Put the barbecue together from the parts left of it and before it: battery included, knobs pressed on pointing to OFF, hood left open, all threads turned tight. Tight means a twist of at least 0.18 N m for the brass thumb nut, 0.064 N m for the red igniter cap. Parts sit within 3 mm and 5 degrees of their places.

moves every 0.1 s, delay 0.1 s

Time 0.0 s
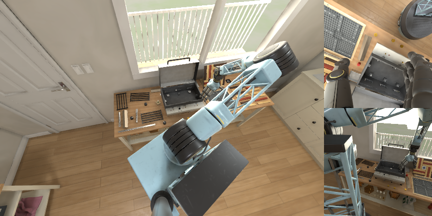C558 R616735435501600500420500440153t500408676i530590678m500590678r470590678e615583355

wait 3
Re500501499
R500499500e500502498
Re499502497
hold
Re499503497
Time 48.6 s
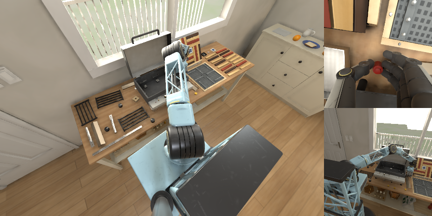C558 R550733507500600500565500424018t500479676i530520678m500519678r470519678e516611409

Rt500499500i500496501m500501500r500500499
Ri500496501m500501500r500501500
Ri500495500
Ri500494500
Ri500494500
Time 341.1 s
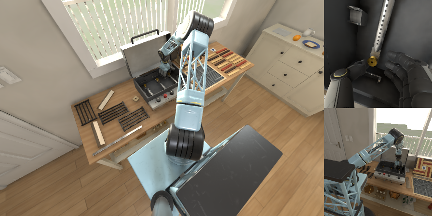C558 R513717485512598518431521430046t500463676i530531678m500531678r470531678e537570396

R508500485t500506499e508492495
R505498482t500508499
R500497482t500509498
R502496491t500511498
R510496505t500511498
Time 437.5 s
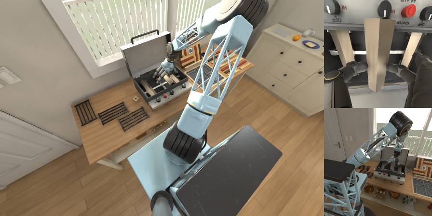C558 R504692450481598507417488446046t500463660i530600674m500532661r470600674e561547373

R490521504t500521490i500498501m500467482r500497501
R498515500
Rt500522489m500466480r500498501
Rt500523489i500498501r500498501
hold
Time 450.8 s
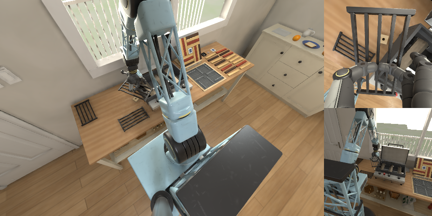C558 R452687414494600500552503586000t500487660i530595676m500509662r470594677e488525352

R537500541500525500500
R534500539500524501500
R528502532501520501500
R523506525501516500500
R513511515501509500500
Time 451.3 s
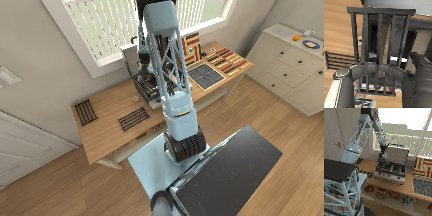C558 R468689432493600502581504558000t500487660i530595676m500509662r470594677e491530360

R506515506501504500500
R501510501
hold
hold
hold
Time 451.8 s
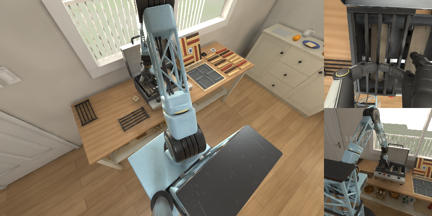C558 R470694434494600503583504555000t500487660i530595676m500509662r470594677e490533364

R501497501500500501500
R501498501
R501502500500500501500
R501505499
R501505498
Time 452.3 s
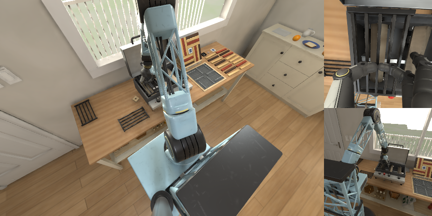C558 R470696434493600503583505556000t500487660i530595676m500509662r470594677e491534365

R501503497
R500503498499500499500
R499505499498500498500
R498505500497500498500
R498502500497500499500
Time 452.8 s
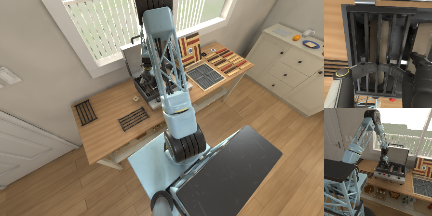C558 R470700433495600500583504555000t500487660i530595676m500509662r470594677e489537367

R498499501
Rt500521483
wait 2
R499499501t500511492m500482489
Rt500500501m500499500
R499497501t500499500m500501500
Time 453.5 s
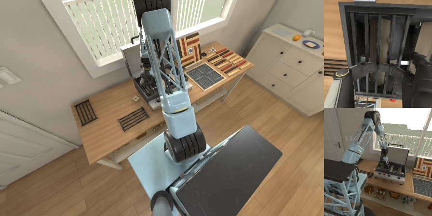C558 R470701434495600499583505555000t500486660i530595676m500509662r470594677e488538369

R499496500
R500497499t500498500m500502500
Rt500497499i500513493m500504499r500514493
Rt500495499i500520489m500506499r500517491
Rt500495499i500520488m500507499r500517490
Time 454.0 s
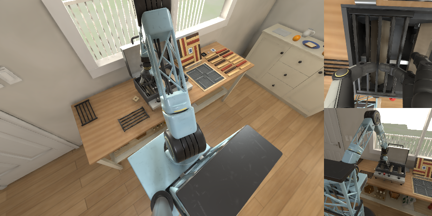C558 R470699434495600499583505555007t500483659i530606670m500513661r470605671e488537368

Rt500496499i500515489r500514490
Rt500498499i500510492r500512491
Ri500507494r500510492
R500492500i500504496r500506494
R500482500i500503498
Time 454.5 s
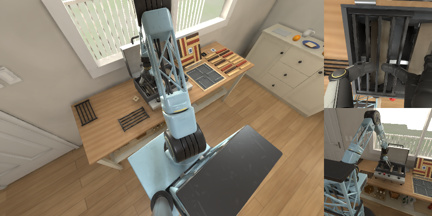C558 R470699433495600499583505555015t500480658i530623658m500518661r470622659e489537367

R496472496500497499500t500498500m500501499r500503497e505484484
R492468491500493499500r500503497e505482480
R482476483500485500500t500499500m500501500r500503497
R473489474500477500500r500503497
R466497468500472499500r500503497
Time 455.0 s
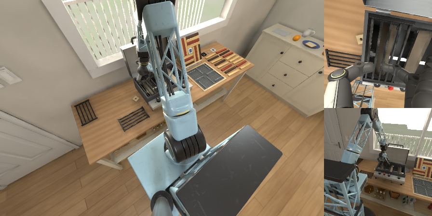C558 R462687427496600498570504571017t500479658i530625657m500519660r470619662e490529358

R462498465500469499500r500503497
R461498463500468500500r500503497
R462498464501468500500r500503497
R462498464500468500500
R462498463500468500500r500505496
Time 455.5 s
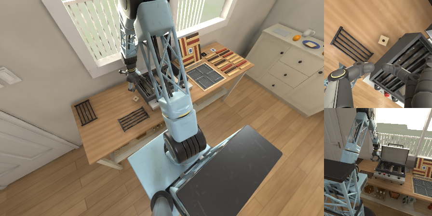C558 R442686408498600498519503598017t500479658i530625657m500519660r470616665e484526351

R461498464500468500500
R460498465500468500500r500506495
R457498468500468500500r500505496
R454499472500469500500r500504496
R451499476500470500500
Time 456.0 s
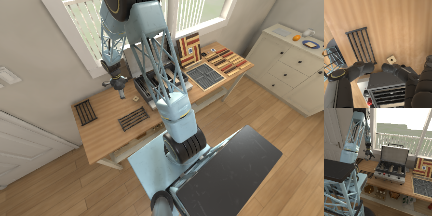C558 R420685391500600497461503592017t500479658i530625657m500519660r470623659e477526347

R449499479501470501500e483511504
R448499483501471501500
R447499487500472501500
R445499491500473500500
R445500493500474501500
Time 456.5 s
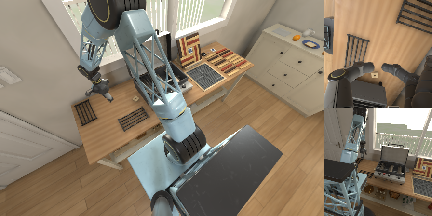C558 R392684384501600498419502559018t500479658i530625657m500519660r470624657e466534350

R445500495501475501500
R446500498501476501500
R444501498500476501500
R445503499500476501500
R447509499501475501500
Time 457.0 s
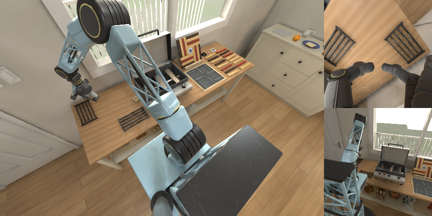C558 R363685382502600499401502517018t500479658i530625657m500519660r470624657e452549356

R449516498501475502500
R453526499501475502500
R458533500501476501500
R464541500501477501500e474549509
R470545499501479502500
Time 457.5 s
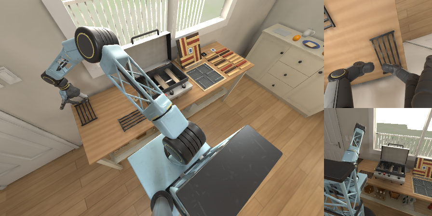C558 R339699382502600500404502471018t500479658i530625657m500519660r470624657e436573360

R476548500500481502500
R480548500500482502500
R484543500501485501500
R489533499501489501500
R495518499
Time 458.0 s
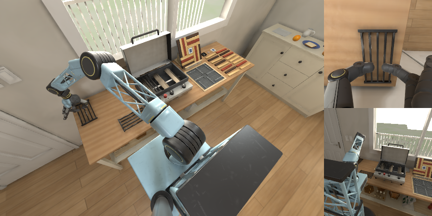C558 R329722382501600500417501444018t500479658i530625657m500519660r470624657e426595362

R499506501
R500500501500500501500
hold
hold
R498506505
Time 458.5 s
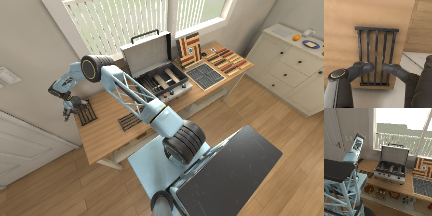C558 R328723382500600500418500443018t500479658i530625657m500519660r470624657e426596362

R496514511
R494522515
R494524514
R496522509
R498520504
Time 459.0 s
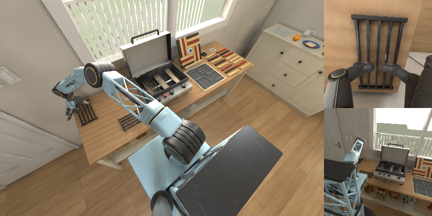C558 R326733388500600499418500443018t500479658i530625657m500519660r470624657e423609362

R499516501
R500512500
R500506500
R501505500t500502501m500498500
Rt500504501m500496500
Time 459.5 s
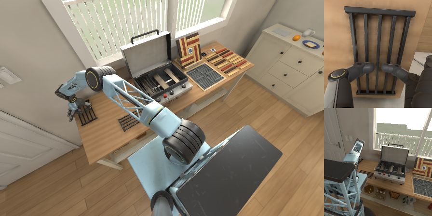C558 R325738388500600500418500443015t500480656i530625657m500518659r470624657e422612362

Rm500496501
Rm500496501
Rt500502502m500496501
Rt500502501m500496500
Rt500503501m500495500
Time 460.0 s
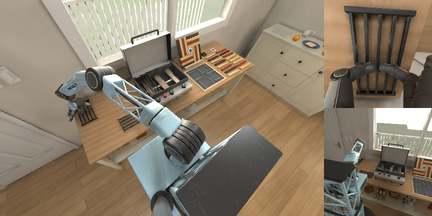C558 R325738388500600500418500443003t500485657i530625657m500512660r470624657e422612362

Rt500503501m500495500
Rt500498501m500500501
Rt500504497i500498502m500491494r500498502
Rt500511492i500495505m500480486r500494505
Rt500518488i500492506m500471478r500493506
Ri500492507r500492506
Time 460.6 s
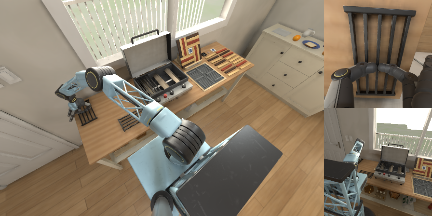C558 R325738388500600500418500443001t500486657i530622660m500510660r470621660e422612362

Rt500519488i500492506m500470478r500492506
Ri500492506m500470477r500492506
Ri500492505r500492505
Ri500492505r500492505
R501502500i500492505r500492505
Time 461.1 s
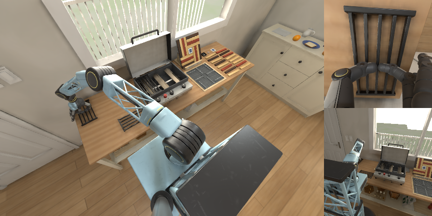C558 R325738388500600500418500443001t500486657i530609669m500510660r470609669e422612362

R501500500i500492505r500492505
R501496500i500494503r500492504
R501491500
R501483500
R500472500501500500500t500519486i500496502m500470475r500494503
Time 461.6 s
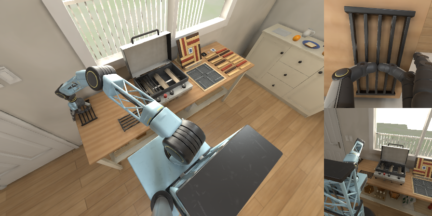C558 R326736388500600499418500443000t500486659i530600674m500509661r470599674e423609362

R500464500t500519485i500496502e505477502
R500466500
R500475500
R500487500
Ri500498500
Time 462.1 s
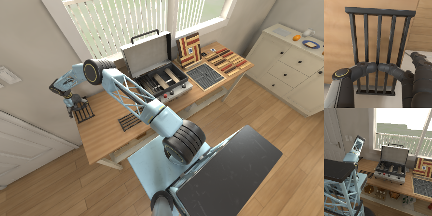C558 R325723388500600500418500443000t500486659i530596676m500509661r470594677e425601362

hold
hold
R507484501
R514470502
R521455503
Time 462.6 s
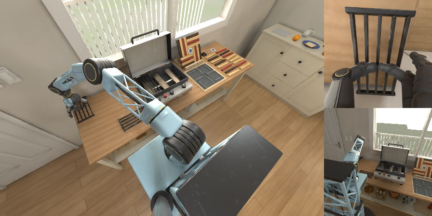C558 R328721388500600500418500443000t500486659i530594676m500509661r470594677e428595363

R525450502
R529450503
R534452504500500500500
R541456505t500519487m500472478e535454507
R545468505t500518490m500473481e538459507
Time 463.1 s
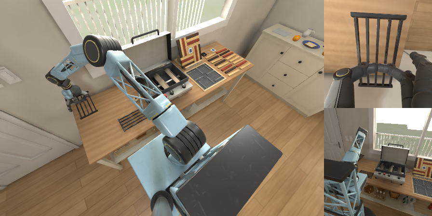C558 R342696390499600501418500443000t500489655i530594676m500505657r470594677e443570366

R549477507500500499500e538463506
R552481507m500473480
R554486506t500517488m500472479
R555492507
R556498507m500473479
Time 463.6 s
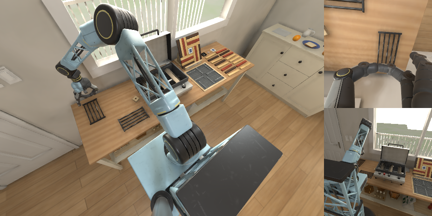C558 R368685393499600502418500443000t500490656i530594676m500506658r470594677e464551368

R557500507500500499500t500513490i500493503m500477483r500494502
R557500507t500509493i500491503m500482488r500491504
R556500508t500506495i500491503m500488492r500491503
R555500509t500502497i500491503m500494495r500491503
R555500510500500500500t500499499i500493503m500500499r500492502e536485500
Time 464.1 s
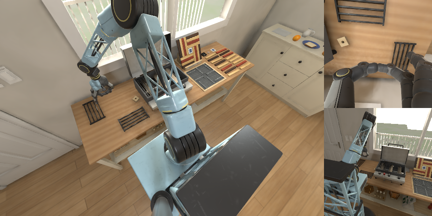C558 R398685397499600502418500443000t500488656i530585679m500506658r470585680e482539367

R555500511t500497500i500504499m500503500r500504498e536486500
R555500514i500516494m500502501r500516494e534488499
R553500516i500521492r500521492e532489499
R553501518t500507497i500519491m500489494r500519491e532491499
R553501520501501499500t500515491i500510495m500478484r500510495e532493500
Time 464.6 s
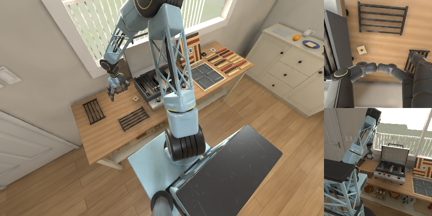C558 R427685403498600502418500443000t500486656i530599674m500508659r470599675e501532366

R553501521t500518488i500500499m500474479r500501499e533495500
R551500523t500513492i500491504m500480485r500491504e532496501
R550501526500500500500t500508495m500486490r500491504
R549501528t500504497i500491504m500491494r500491504
R548501529501500500500t500500499i500491504m500497498r500491504
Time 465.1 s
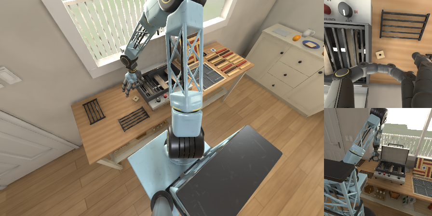C558 R454686415499600503417500444000t500489655i530597675m500506657r470597675e518531367

R547501530t500497501i500491504m500502501r500491504
R546501532t500496501i500496502m500505502r500496502
R545501534i500508497r500508497
R544501535t500502499i500515493m500497498r500515493
R543501536501501500500t500496502i500534479m500505502r500534479
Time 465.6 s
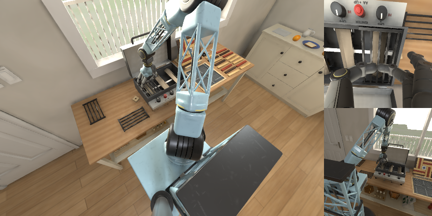C558 R479687432498600503417500444002t500484656i530594677m500510659r470594677e534535369

R543502537t500500502m500501502
R543501537t500501502m500501502
R543501537m500498501e526515508
R543501537502500499500t500503500m500498500e525516508
R542502537t500504500m500498500
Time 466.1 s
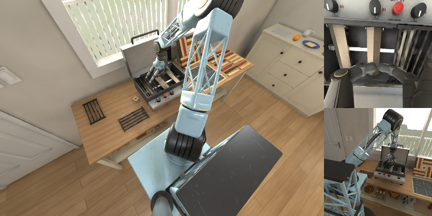C558 R502687451498600503417500444001t500485658i530624657m500510660r470624657e548542374

R542501537501501500500m500498500
R541502536501501500500t500503500
R537504532t500505496i500497502m500489493r500498501
R531508527t500508494i500493506m500484490r500492507
R519514517t500504497i500493506m500491495
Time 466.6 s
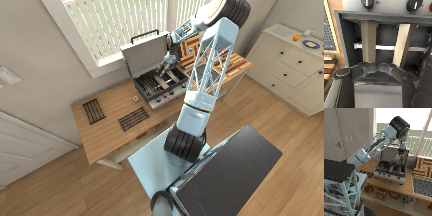C558 R523689469498600504417501445000t500489657i530622659m500507659r470623659e558553379

R509518508t500500499i500492506m500498499r500492506
R502512502t500499500i500492506m500500499r500492506
Rt500499500i500492506m500500499
Ri500492505r500496503
Ri500497502r500499501
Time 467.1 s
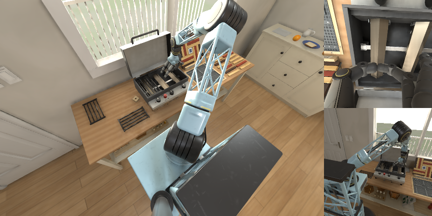C558 R527694472498600505417501445000t500487657i530611668m500508659r470612667e559556382

R498500499r500501499
R487500494t500498500i500506496m500502500r500504497
R474499488t500494501i500511492m500508501r500508494
R460498481t500491501i500515489m500512501r500511491
R453499476r500509492e478488498
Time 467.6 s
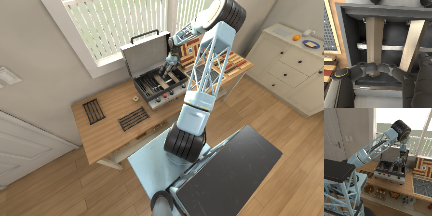C558 R519694469498600505417501445006t500484657i530616664m500512660r470617664e553553381

R450498475499500500500
R450499475i500502498m500502500r500505496
R449498475i500501499r500503497
R448498475t500501500m500499500r500503497
R449498475t500501500r500505496
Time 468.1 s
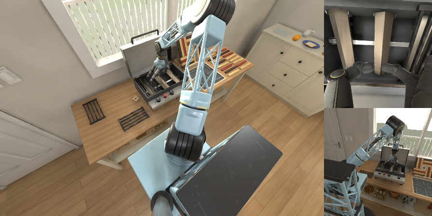C558 R493693456499600505417502445019t500478658i530624657m500520660r470620661e538547380

R450498475499499500500r500505496
R450499475
R449499475499500500500r500503497
R449499475499500500500e472498499
R449498475
